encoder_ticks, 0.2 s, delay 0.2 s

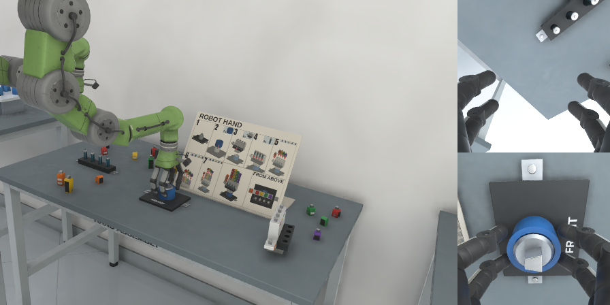R joints 2 -9 45 53 146 107 -39, 490 -209 801, 1 0 -100, -100 -5 -1, 53, tips 19 -35 146, 18 34 146, -18 34 146, -18 -35 146. L joints 9 -2 65 43 51 -145 99, 510 296 961, -12 9 -99, -61 -79 0, 88, tips 18 55 147, 18 -50 147, -18 -50 147, -18 49 147. Torso joints 790. Base. Camera -537 -1007 1442, 82 45 -35, 51 -86 9
2069,1942,2564,2650,3711,3268,1607,53,19,-35,146,18,34,146,-18,34,146,-18,-35,146,2154,2023,2784,2543,2632,395,3173,88,18,55,147,18,-50,147,-18,-50,147,-18,49,147,790,0,0,2048

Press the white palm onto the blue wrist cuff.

2079,1919,2615,2669,3676,3336,1580,65,19,-41,146,18,41,147,-18,41,146,-18,-41,146,2020,2188,2504,2593,2397,562,2719,59,18,41,147,18,-31,147,-18,-31,147,-18,31,147,790,0,0,2048
